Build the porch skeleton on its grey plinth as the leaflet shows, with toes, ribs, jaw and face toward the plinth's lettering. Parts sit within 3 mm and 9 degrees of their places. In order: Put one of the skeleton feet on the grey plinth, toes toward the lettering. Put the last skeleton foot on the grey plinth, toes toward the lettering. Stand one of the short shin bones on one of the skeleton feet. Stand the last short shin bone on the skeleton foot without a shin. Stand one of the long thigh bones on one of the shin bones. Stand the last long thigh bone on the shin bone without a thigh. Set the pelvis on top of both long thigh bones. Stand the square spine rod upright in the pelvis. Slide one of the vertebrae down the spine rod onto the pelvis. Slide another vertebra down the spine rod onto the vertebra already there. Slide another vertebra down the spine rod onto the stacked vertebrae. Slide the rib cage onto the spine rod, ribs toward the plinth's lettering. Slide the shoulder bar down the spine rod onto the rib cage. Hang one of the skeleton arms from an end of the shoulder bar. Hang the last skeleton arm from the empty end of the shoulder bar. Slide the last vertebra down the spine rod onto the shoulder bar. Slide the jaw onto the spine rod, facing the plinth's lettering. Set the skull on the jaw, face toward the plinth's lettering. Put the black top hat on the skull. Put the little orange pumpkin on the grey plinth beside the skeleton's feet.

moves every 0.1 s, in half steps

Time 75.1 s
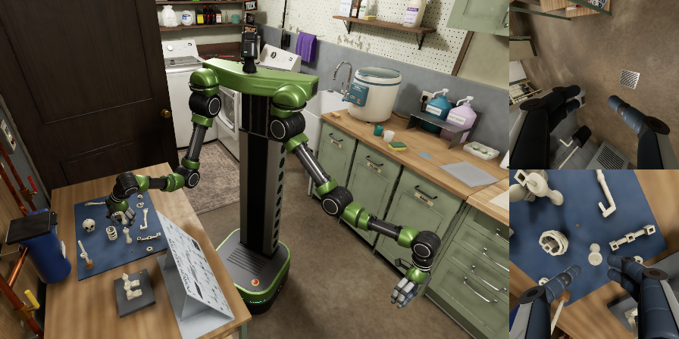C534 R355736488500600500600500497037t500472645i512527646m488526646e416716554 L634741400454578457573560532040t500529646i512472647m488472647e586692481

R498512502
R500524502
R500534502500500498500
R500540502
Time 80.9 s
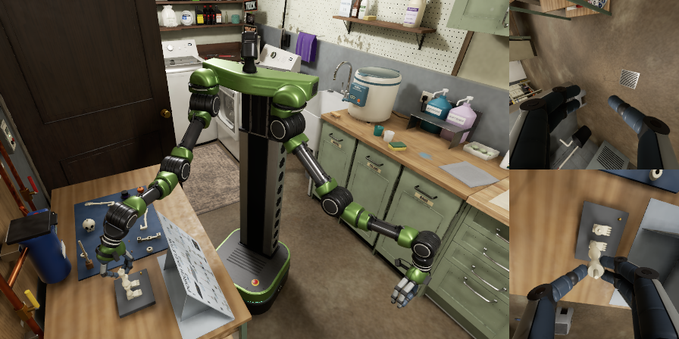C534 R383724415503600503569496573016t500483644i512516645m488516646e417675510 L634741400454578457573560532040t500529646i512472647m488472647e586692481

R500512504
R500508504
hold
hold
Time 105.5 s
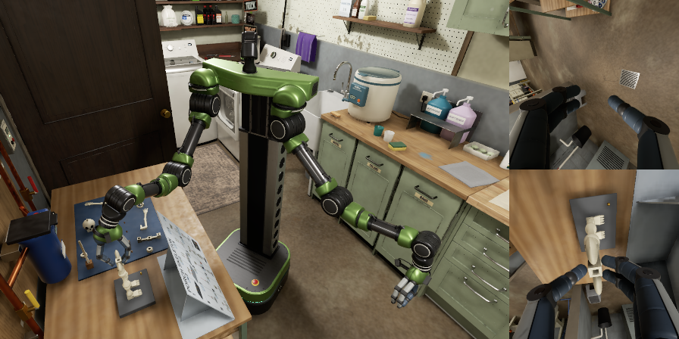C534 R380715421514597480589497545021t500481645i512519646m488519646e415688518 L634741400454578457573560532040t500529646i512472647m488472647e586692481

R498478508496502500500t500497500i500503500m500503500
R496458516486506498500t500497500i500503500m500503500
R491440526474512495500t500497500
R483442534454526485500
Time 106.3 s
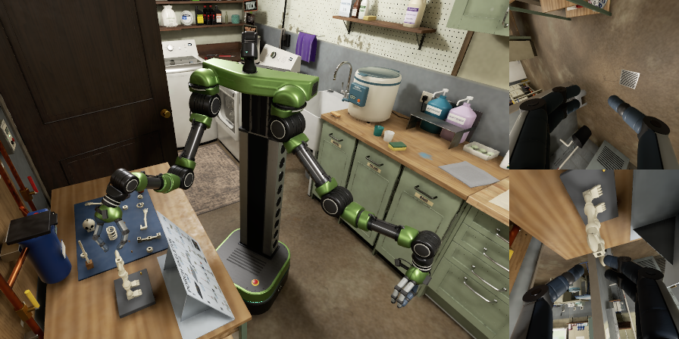C534 R376704428519575437598493520028t500477645i512522646m488522646e414704535 L634741401454578457573561532040t500529646i512472647m488472647e586692481

R465506545429554434500
R465510543432552427500
R465512543434550423500
R465516543438548421500
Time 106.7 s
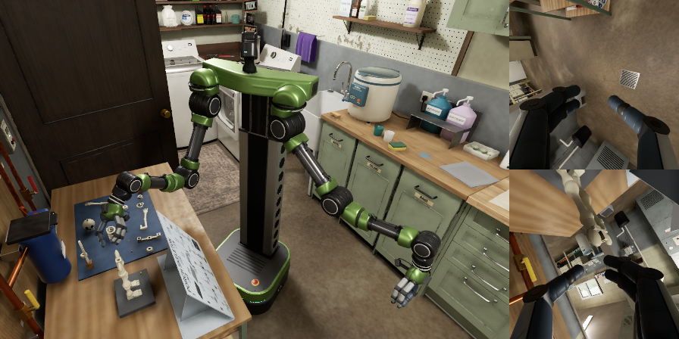C534 R370705434517536408591458500029t500477645i512522646m488522646e417715552 L634741400454578457573561532040t500529646i512472647m488472647e586692481

R465518543440546419500
R465520541442546415500
R467522539442544413500
R467522539444542411500
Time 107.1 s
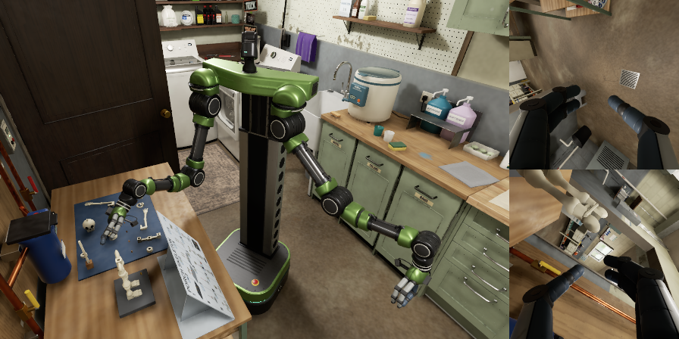C534 R364707440499499400561421500029t500477645i512522646m488522646e422721563 L634741400454578457573561532040t500529646i512472647m488472647e586692481

R469524537444540411500
R469526537446538411500
R469526537446538409500
R469528537446536409500
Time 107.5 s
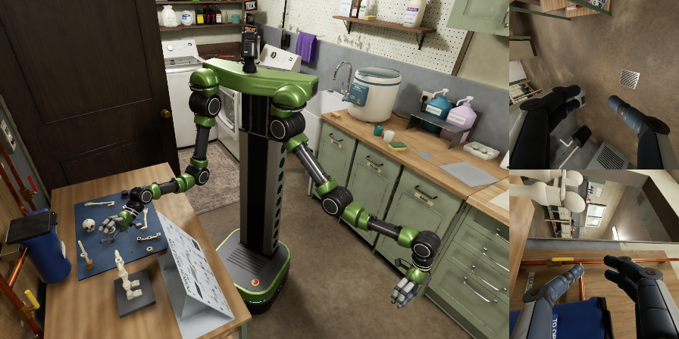C534 R358710446470476408517403520029t500477645i512522646m488522646e427723570 L634741400454578457573560532040t500529646i512472647m488472647e586692481

R471528535446534409500
R471528535446532409500
R471528535446532407500
R469532535446530407500
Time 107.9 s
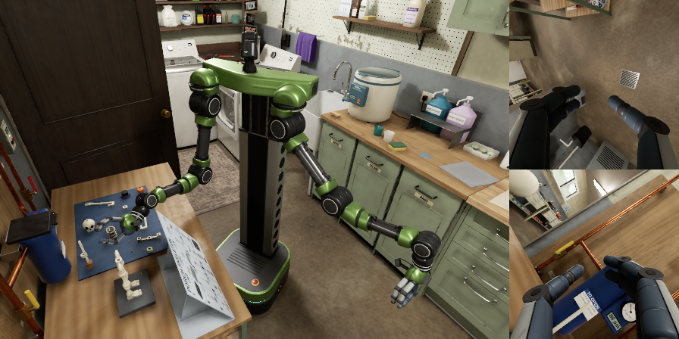C534 R353715451439474425475417549029t500477645i512522646m488522646e429724574 L634741400454578457573560532040t500529646i512472647m488472647e586692481

R469532533444530407500
R469534533444528409500
R469536533442528409500
R465540527446526415500
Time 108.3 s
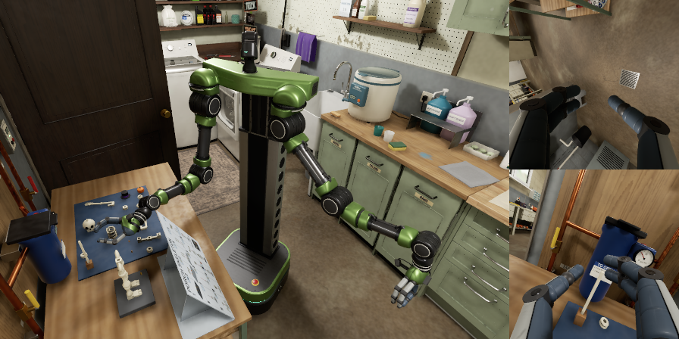C534 R347721457418491443451458576029t500477645i512522646m488522646e431725575 L634741400454578457573560532040t500529646i512472647m488472647e586692481

R458542519452524423500
R456540511465518441500
R460534503477512458500
R472524501488506478500
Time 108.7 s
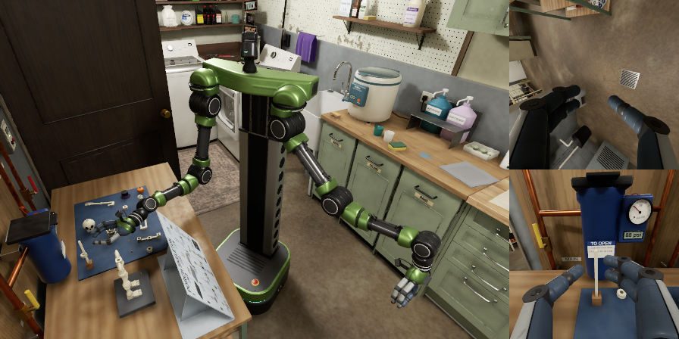C534 R340728459413511452452496587029t500477645i512522646m488522646e429724573 L634741400454578457573560532040t500529646i512472647m488472647e586692481

hold
hold
hold
hold
R496500500500500498500
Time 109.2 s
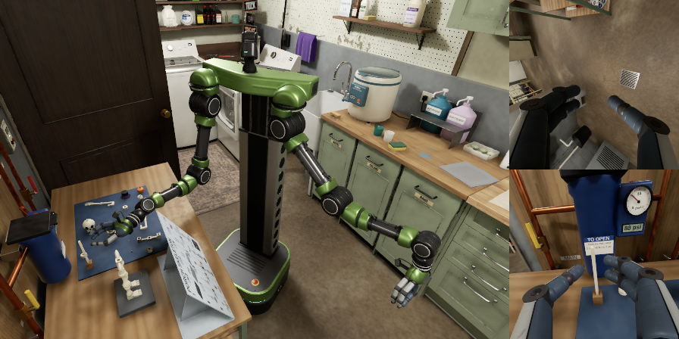C534 R338730459413514453453500588029t500477645i512522646m488522646e428724572 L634741400454578457573561532040t500529646i512472647m488472647e586692481

R490500496
R482498490500498498500
R474498487502498496500
R468498485
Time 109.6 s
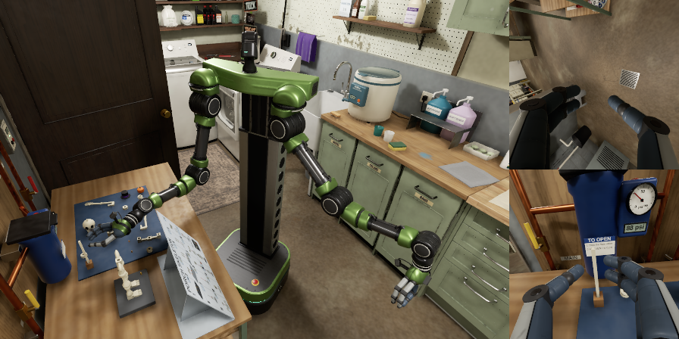C534 R336730457413515453452500588029t500477645i512522646m488522646e426723570 L634741400454578457573560532040t500529646i512472647m488472647e586692481

R464500485
R464502485
R468504485t500503500i500496500m500496500
R474502487t500504500i500495500
